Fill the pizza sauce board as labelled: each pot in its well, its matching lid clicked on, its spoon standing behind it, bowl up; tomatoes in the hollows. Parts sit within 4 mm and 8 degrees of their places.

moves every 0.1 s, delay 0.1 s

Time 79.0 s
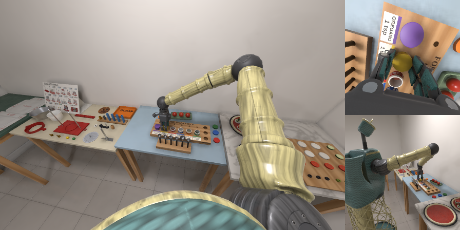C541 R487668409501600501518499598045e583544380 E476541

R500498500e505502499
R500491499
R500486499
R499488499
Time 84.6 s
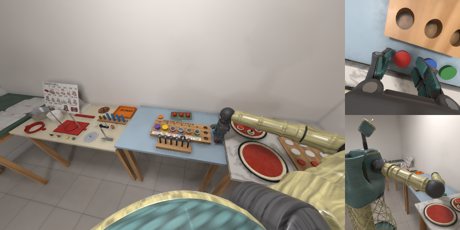C541 R587674386500600500518500598062e671592304 E476541

R499508499
R499503499
hold
R500500500
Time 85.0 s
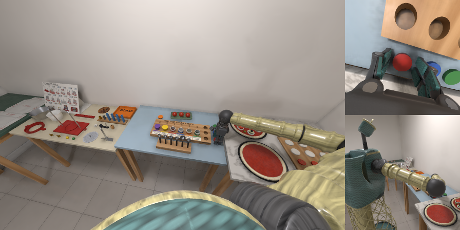C541 R587678386500600500518500598062e671590305 E476541

R500500500500500500472
hold
hold
hold
hold
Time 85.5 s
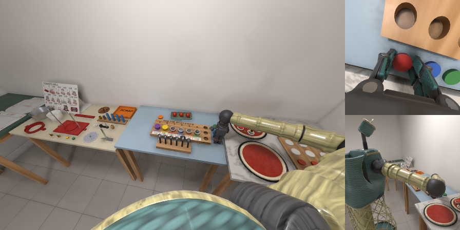C541 R587678386500600500518500598045e671590305 E476541

hold
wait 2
R498490500
R496479500
R487470502
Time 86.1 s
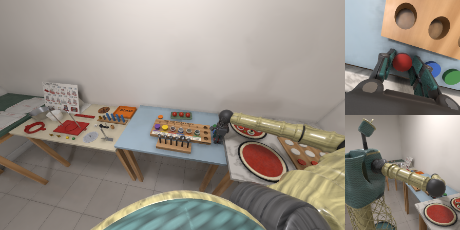C541 R586677386500600500518500598045e671591305 E476541

R476465505
R463468509
R455476511
R451484511
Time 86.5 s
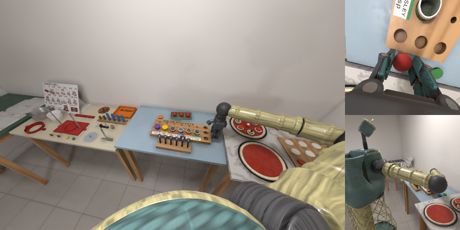C541 R579665388500600500518500598045e668584313 E476541

R450489511
R449493511
R449496512
R449499512
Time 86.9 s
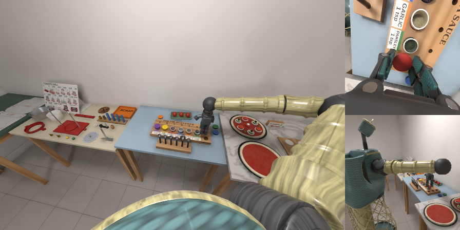C541 R556658393501600499518500598045e654562335 E476541

R449501512
R449501512
R448501512e454484535
R449501512e454489532
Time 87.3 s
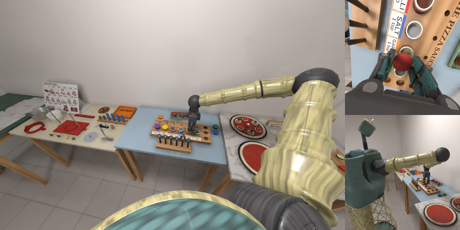C541 R534658398501600499518501598045e633548354 E476541

R449501512e454491529
R451502512
R454503511
R466507508
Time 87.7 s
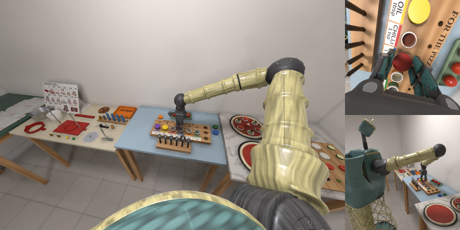C541 R513659403501600499518501598045e611544367 E476541

R479509504
R491506502
hold
hold
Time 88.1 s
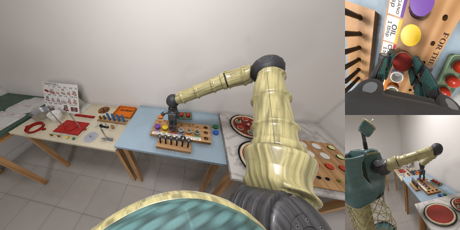C541 R502662406500600499518501598045e600543373 E476541

hold
R500500500
hold
hold
R501500500
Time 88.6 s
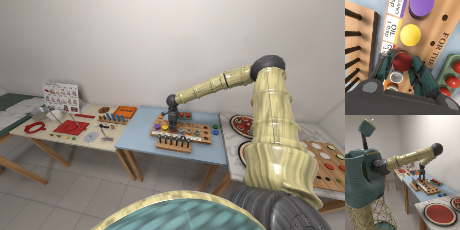C541 R503662406500600499518501598045e601543373 E476541

hold
R500500499
hold
hold
R499503500e501505501
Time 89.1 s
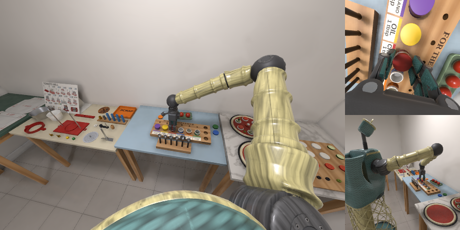C541 R503663406500600500518500598045e601543373 E476541

R499507500
R500509500
R499508500
R499508499
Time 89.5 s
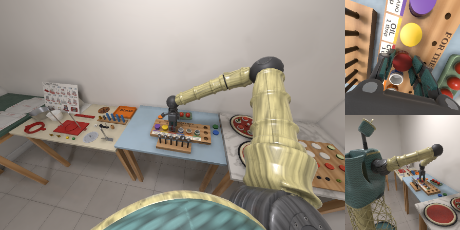C541 R503665406500600499518501598045e600545373 E476541

R500509499
R500511499
R500514499
R500515500
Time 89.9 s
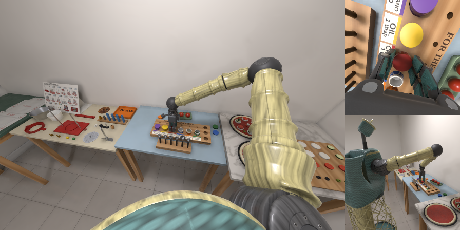C541 R502667406500600500518500598045e599546375 E476541

hold
R500503499
R500495499e505500498
R500489500e506498497
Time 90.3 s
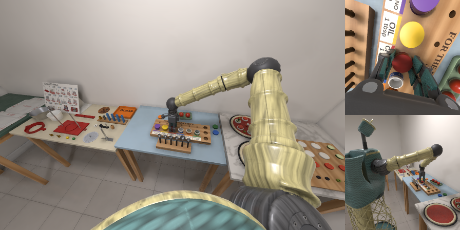C541 R503668406500600500518500598045e599546374 E476541

R500486500
R499490499
R499496499
hold
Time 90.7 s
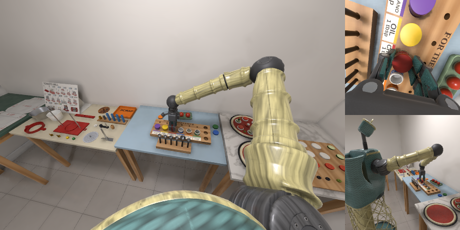C541 R503664406500600500518500598045e601545373 E476541

hold
hold
hold
R499506500
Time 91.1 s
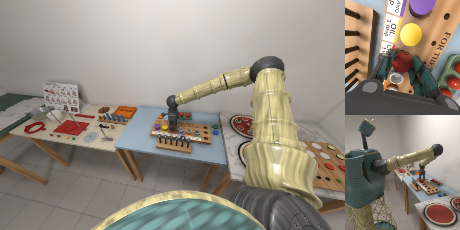C541 R503664406500600499518501598045e601544373 E476541

R500513500
R500512500
R500506499500500500517
R500500499
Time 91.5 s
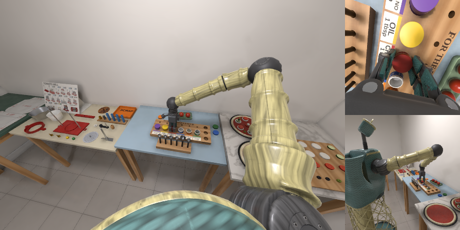C541 R503668406500600499518501598045e599546374 E476541

R499498499
R499492500
R501486500500499500500e508497496
R506480499500494500500
